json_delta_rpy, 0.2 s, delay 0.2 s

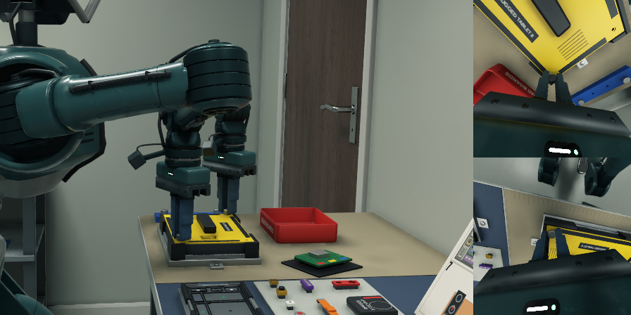R 301 -93 58, 0 0 -100, -43 90 0, 14. L 420 107 59, 0 1 -100, -61 79 0, 14. Base. Camera 160 -1318 371, 19 97 -14, 98 -19 3

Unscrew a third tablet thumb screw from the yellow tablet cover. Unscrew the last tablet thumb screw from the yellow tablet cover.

{"right": {"position": {"x": -0.3, "y": 0.3, "z": 0.1}, "rotation": {"roll": 0.1, "pitch": -0.3, "yaw": 25.1}, "grip": 0.07}, "left": {"position": {"x": -0.2, "y": 0.2, "z": 0.1}, "rotation": {"roll": 0.0, "pitch": 0.3, "yaw": 25.1}, "grip": 0.07}}
